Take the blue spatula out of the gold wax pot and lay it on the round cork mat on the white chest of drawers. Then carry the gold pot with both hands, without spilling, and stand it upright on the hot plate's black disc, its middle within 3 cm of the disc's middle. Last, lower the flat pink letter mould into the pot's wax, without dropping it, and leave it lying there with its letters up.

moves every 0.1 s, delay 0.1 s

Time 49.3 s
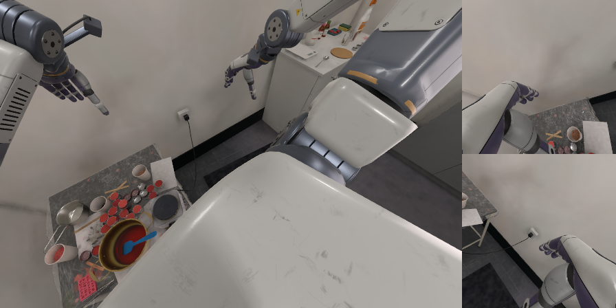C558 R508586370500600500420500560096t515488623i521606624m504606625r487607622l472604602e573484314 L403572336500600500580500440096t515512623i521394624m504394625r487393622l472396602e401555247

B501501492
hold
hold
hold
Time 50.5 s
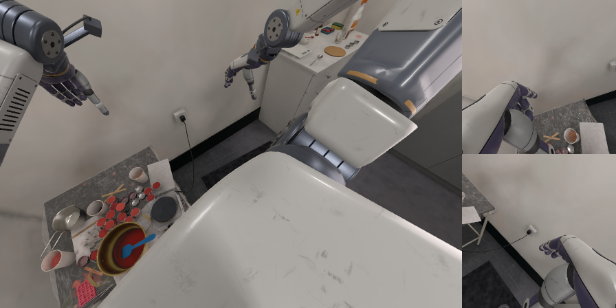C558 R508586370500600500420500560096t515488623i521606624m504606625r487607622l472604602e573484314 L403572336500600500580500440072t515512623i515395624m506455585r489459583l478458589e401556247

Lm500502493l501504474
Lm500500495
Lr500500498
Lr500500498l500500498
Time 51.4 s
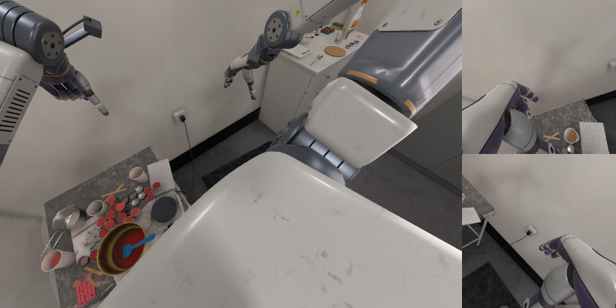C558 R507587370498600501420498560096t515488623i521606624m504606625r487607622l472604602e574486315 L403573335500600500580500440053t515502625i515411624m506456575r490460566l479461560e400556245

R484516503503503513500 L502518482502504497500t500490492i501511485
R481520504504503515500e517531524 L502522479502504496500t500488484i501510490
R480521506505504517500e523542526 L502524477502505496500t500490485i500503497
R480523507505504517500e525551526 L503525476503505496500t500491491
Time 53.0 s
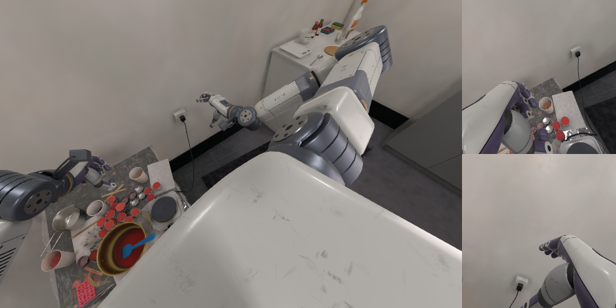C558 R471617371438573528459439568096t515488623i521606624m504606625r487607622l472604602e578552349 L409612293526596514558496419023t517480607i517427607m506456574r490459566l478461559e389591187

R479512483500504499500 L504529467503507495500
R480508479500501496500 L503529468503506495500
R481505473499498492500 L503530470504506495500
R482501467499495488500 L503532471504506495500
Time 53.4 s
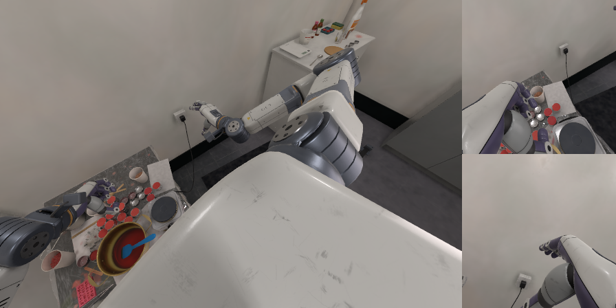C558 R463621363442576531460441570096t515488623i521606624m504606625r487607622l472604602e571563351 L411624279534593516550497414023t517480607i517426607m506456574r490459566l478461559e393593167

R483499463498493485500 L503533471503506495500
R483498462498492484500 L503534471503506495500
R483498461498491484500 L503534471503505495500
R483498461497491484500 L503534472503505495500
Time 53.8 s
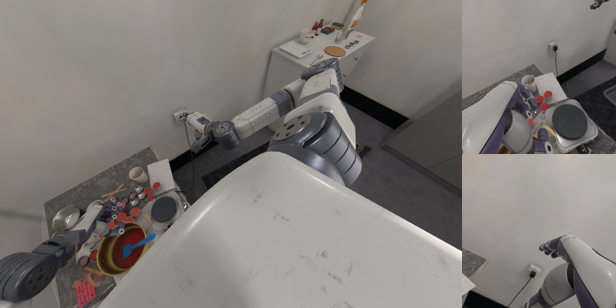C558 R456622348457587524442453567096t515488623i521606624m504606625r487607622l472604602e563570354 L413638267542589517542498409023t517480607i517426607m506456574r490459566l478461559e398591153

R484498462497491484500 L503533473503505496500e506489479
R485498466498492485500 L503530476503505496500
R488499472499494488500 L502524480503504497500
R492500481499496492500 L501516486502503498500
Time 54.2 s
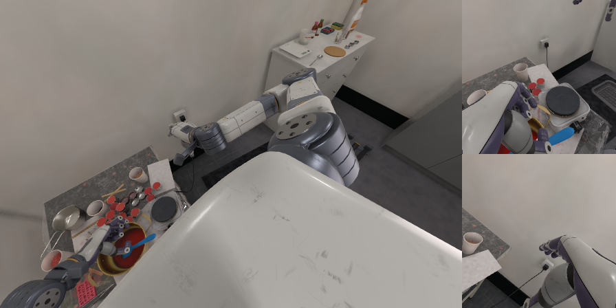C558 R450621332475595516426470560096t515488623i521606624m504606625r487607622l472604602e549577356 L414651257548586518535499406023t517480607i517426607m506456574r490459566l478461559e401588145

R495500489499498495500 L501509492
L501504497500501499500
hold
hold
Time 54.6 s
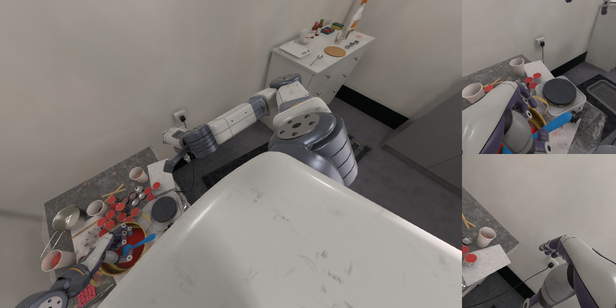C558 R449621328480597515423475558096t515488623i521606624m504606625r487607622l472604602e545579356 L414655254550585518533500406023t517480607i517426607m506456574r490459566l478461559e401588144

hold
L502502500t500498499i500501500
L504506501t500494499i501505499m500500498r500500498l501499499
L508513502t500497500i500502500m500500499r500500499l501499500
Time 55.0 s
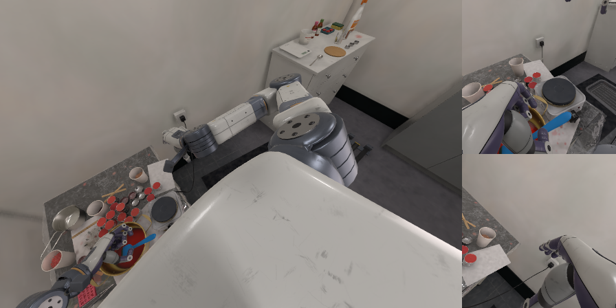C558 R449621328480597515423475558096t515488623i521606624m504606625r487607622l472604602e545579356 L415656254550585518533500406020t517478606i517428607m506456574r490459566l478461559e401588145

L511518503t500494499i501506499m500500498r500500498l501499498
L513520504t500502500i500499501m500500501r500500501l500500501
L512521504
L511518504m500500502
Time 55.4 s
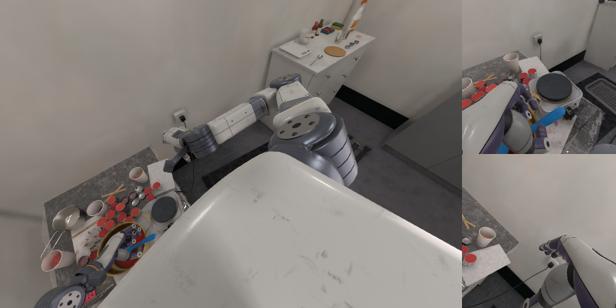C558 R449622328480597515423475558096t515488623i521606624m504606625r487607622l472604602e545579356 L420664255550585517533500406018t517476606i517430607m506456573r490459566l479461559e403594147

L508514503
L505509502
L503506501
hold
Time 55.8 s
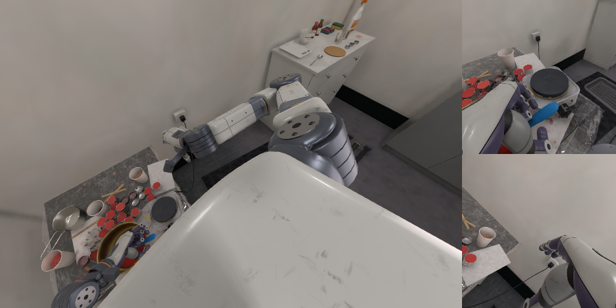C558 R449622328480597515423475558096t515488623i521606624m504606625r487607622l472604602e545579356 L423668256550585518533500406020t517478606i517429608m506456574r490459566l479461560e405597149

L500501500500501500500
hold
Lt500496500i500505500
hold
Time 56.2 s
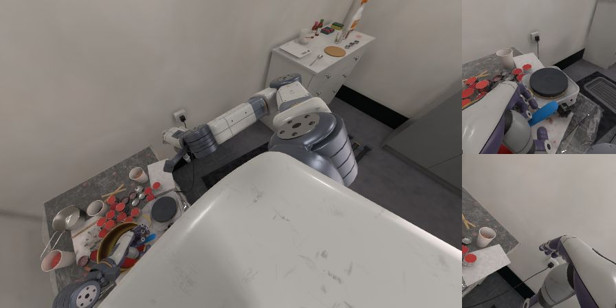C558 R449622328480597515423475558096t515488623i521606624m504606625r487607622l472604602e545579356 L423669256550585517532500405019t517477606i517430608m506456574r490459566l479461560e405597149

Lt500496500i500505500
Li501505500
Lt501498500i501505500
Lt501498500i501505500
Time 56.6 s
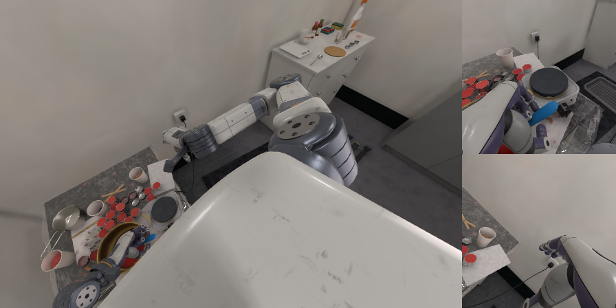C558 R449622328480597515423475558096t515488623i521606624m504606625r487607622l472604602e545579356 L423669256550585517532500405011t517473606i518437608m506456574r490459566l479461560e405597149

Lt500497500i500505500
Lt500496500i500505500
Lt500498500i500501499
Lt500497498i501504497m500500499r500500499l500500499
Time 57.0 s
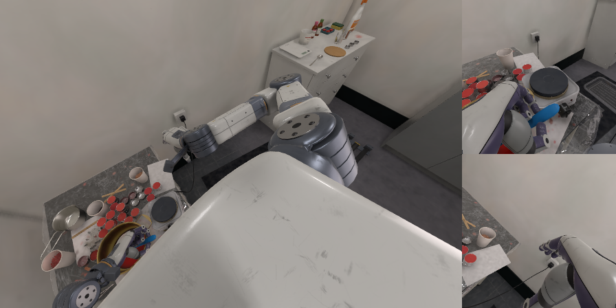C558 R449621328480597515423475558096t515488623i521606624m504606625r487607622l472604602e545579356 L423669256550585517532500405007t517470607i518440609m506456574r490459566l479461560e405597149

Lt501492496i502509495m500500497r500500497l501500497
Lt501489495i502512494
Lm500500497r500500497l501499497
Lt501488495i502512494m500500497r500500497l501500498
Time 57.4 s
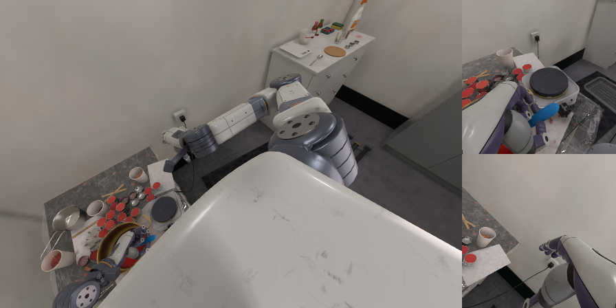C558 R449622328480597515423475558096t515488623i521606624m504606625r487607622l472604602e545579356 L423669256550585517532500405004t518468606i518442607m506456571r490459563l479460557e405597149

Lm500500497l500500498
Lm500500497r500500497l500500498
hold
Lt501489494m500500497r500499497l500499498
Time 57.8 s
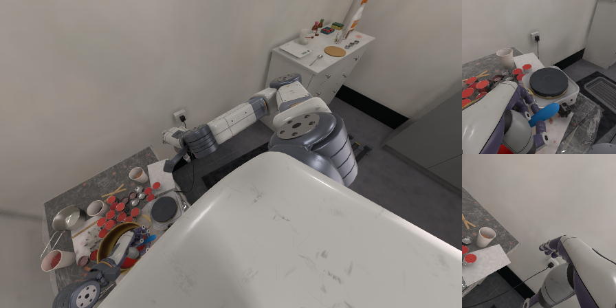C558 R449621328480597515423475558096t515488623i521606624m504606625r487607622l472604602e545579356 L423669256550585517532500405004t518468607i518442607m506456567r490460560l479460554e405597149

hold
L501499500m500500497r500499498l500499498
L501495500499500502500
L501489500498500504500m500499498r500499498
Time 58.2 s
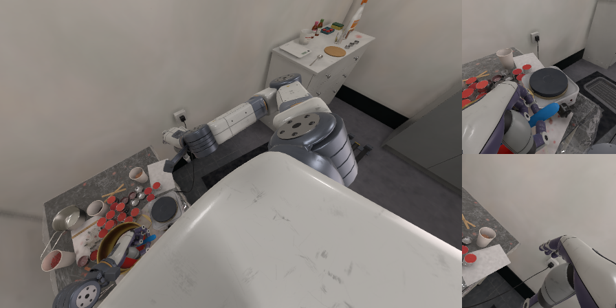C558 R449622328480597515423475558096t515488623i521606624m504606625r487607622l472604602e545579356 L423668256549585517532500405004t518468607i518441607m506456564r490459557l478459552e405597149

L501480501498500506500
L501472501497500509500
L500467502496500512500
L498463503495500515500
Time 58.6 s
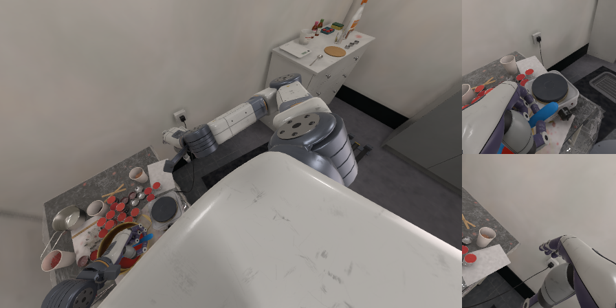C558 R449621328480597515423475558096t515488623i521606624m504606625r487607622l472604602e545579356 L423657257538591513532500405004t518468607i518441607m506455563r490458556l478459551e405595147

L496463505494500517500
L494464507494499517500
L491468507494497515500
L486471506495494513500
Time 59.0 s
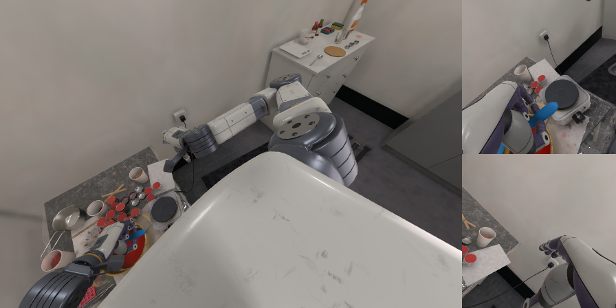C558 R449622328480597515423475558096t515488623i521606624m504606625r487607622l472604602e545579356 L419643259516599506534500406004t518468607i518441607m506455563r490458556l478459551e403597151

L479476503495489509500
L475480501496485506500
L472483501498483504500
L470484501498481503500
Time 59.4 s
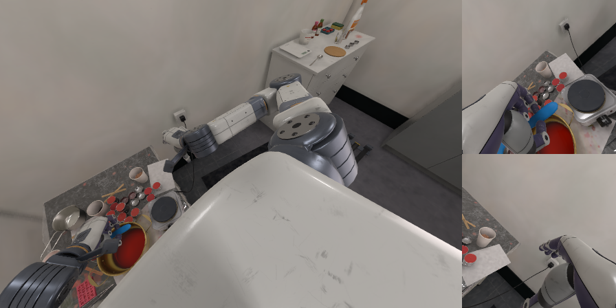C558 R449621328480597515423475558096t515488623i521606624m504606625r487607622l472604602e545579356 L409634259505600502552500415004t518468607i518442607m506455563r490458556l478459551e401597156

L469484500498481502500e492498512
L470485500498481502500
L472486500498483503500
L477488500499486502500t500489493i502511495r499499500l500499499
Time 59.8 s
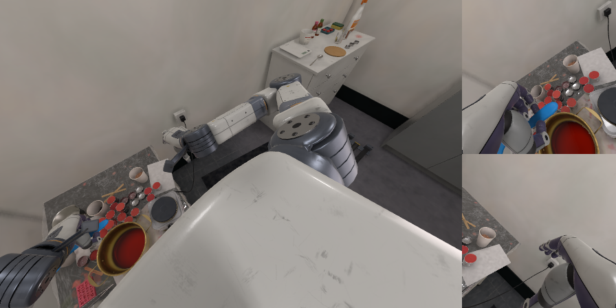C558 R449621328480597515423475558096t515488623i521606624m504606625r487607622l472604602e545579356 L396627259501600501573500432004t518468607i518442607m506455563r490458556l478459551e398597162

L483492500499490502500
L490495500499494501500
L496498500
L499500500500499500500
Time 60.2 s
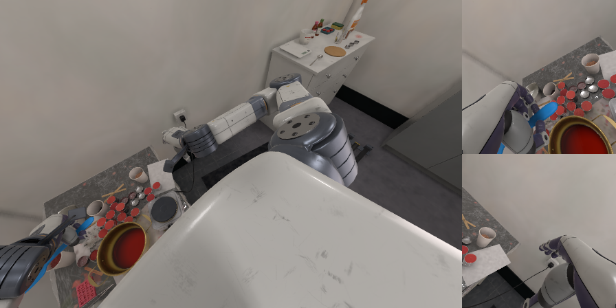C558 R449621328480597515423475558096t515488623i521606624m504606625r487607622l472604602e545579356 L391625259500600500580500440004t518467606i518441608m506455563r490457556l478458551e397597164

hold
hold
hold
hold
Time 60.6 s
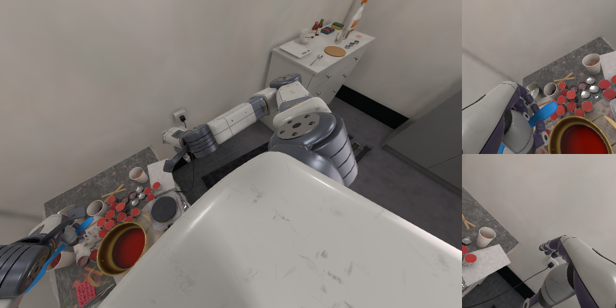C558 R449621328480597515423475558096t515488623i521606624m504606625r487607622l472604602e545579356 L391625259500600500580500440004t518467606i518441608m506455563r490457556l478458551e397597164

hold
hold
hold
hold
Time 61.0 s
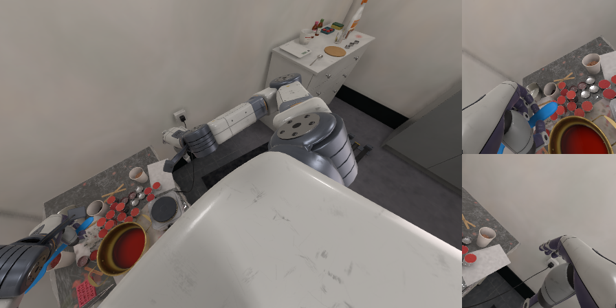C558 R449621328480597515423475558096t515488623i521606624m504606625r487607622l472604602e545579356 L391625259500600500580500440004t518467606i518441608m506455563r490457556l478458551e397597164

B499499500
B499497499
B499494498
B497490498
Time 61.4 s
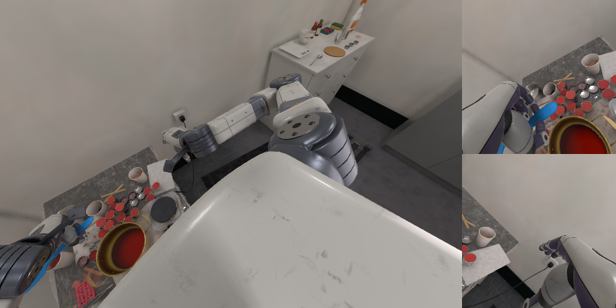C558 R449621328480597515423475558096t515488623i521606624m504606625r487607622l472604602e546579357 L391625259500600500580500440004t518467606i518441608m506455563r490457556l478458551e397597165

B496487497
B496483496
B496481495
B494477495
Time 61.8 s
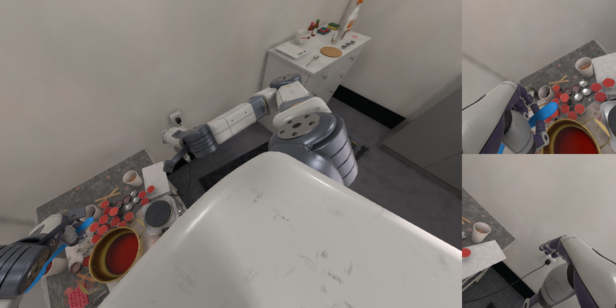C558 R449621328480597515423475558096t515488623i521606624m504606625r487607622l472604602e545579356 L391625259500600500580500440004t518467606i518441608m506455563r490457556l478458551e397597164

B493474494
B494471493
B493469492
B492465491
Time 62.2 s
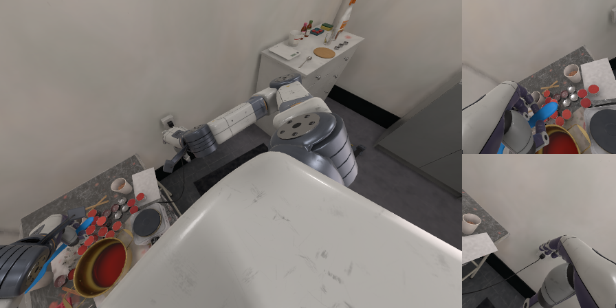C558 R449621328480597515423475558096t515488623i521606624m504606625r487607622l472604602e546579356 L391625259500600500580500440004t518467606i518441608m506455563r490457556l478458551e397597164

B492462491
B491460490
B491456489
B491454489
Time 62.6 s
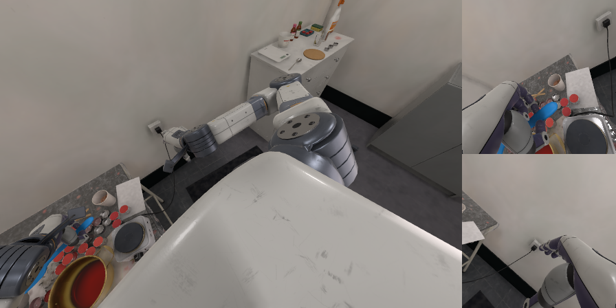C558 R449621328480597515423475558096t515488623i521606624m504606625r487607622l472604602e545579356 L391625259500600500580500440004t518467606i518441608m506455563r490457556l478458551e397597165

B491451489
B491448488
B490446487
B491443486
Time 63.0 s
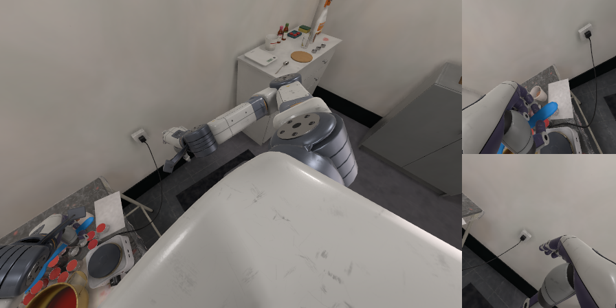C558 R449621328480597515423475558096t515488623i521606624m504606625r487607622l472604602e546579356 L391625259500600500580500440004t518467606i518441608m506455563r490457556l478458551e397597164

L501499500 B492441486
B491438485
B491436485
B492434485
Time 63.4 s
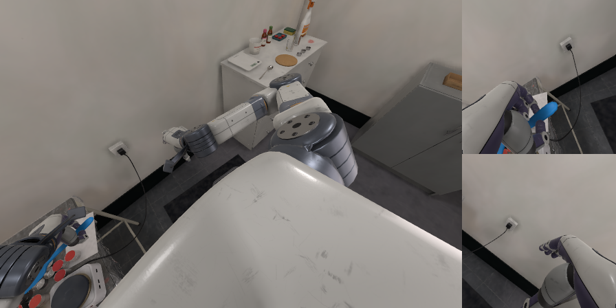C558 R449621328480597515423475558096t515488623i521606624m504606625r487607622l472604602e546579356 L391625259500600500580500440004t518467606i518441608m506455563r490457556l478458551e397597164

B493432484
B494431483
B495430483
B495427483
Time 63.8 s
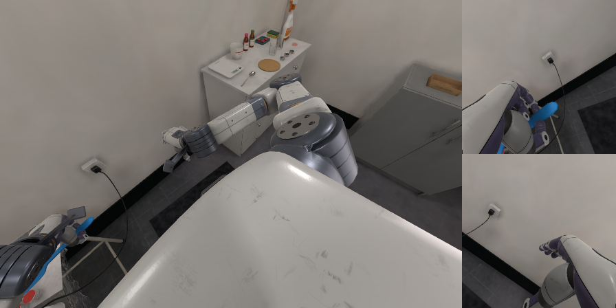C558 R449621328480597515423475558096t515488623i521606624m504606625r487607622l472604602e546579356 L391625259500600500580500440004t518467606i518441608m506455563r490457556l478458551e397597164

B495426484
B497426483
B498425482
B498424482
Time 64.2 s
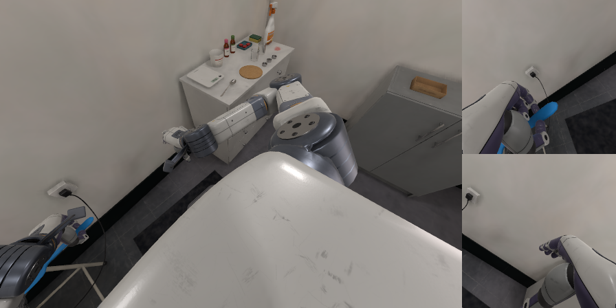C558 R449621328480597515423475558096t515488623i521606624m504606625r487607622l472604602e545579356 L391625259500600500580500440004t518467606i518441608m506455563r490457556l478458551e397597164

B500424483
B501422483
B502423482
B503423482
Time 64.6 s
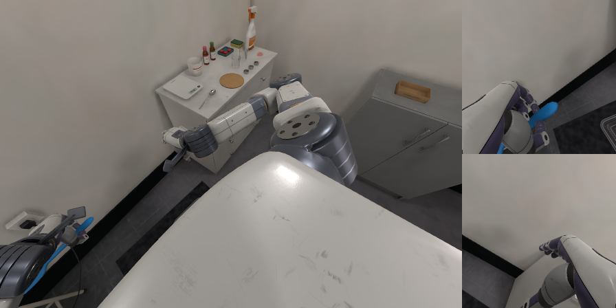C558 R449621328480597515423475558096t515488623i521606624m504606625r487607622l472604602e545579356 L391625259500600500580500440004t518467606i518441608m506455563r490457556l478458551e397597164

B503423482
B505423482
B506424483
B506425483
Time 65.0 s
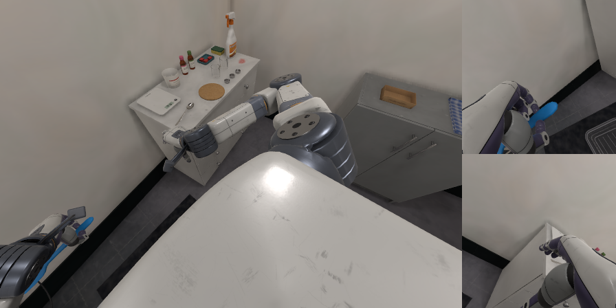C558 R449621328480597515423475558096t515488623i521606624m504606625r487607622l472604602e545579356 L391625259500600500580500440004t518467606i518441608m506455563r490457556l478458551e397597164

B508426483
B509426483
B509428483
B510430483
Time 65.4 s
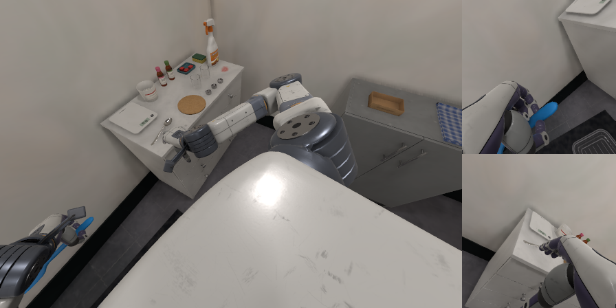C558 R449621328480597515423475558096t515488623i521606624m504606625r487607622l472604602e545579356 L391625259500600500580500440004t518467606i518441608m506455563r490457556l478458551e397597164

B511432484
B511433484
B512434485
B513436485
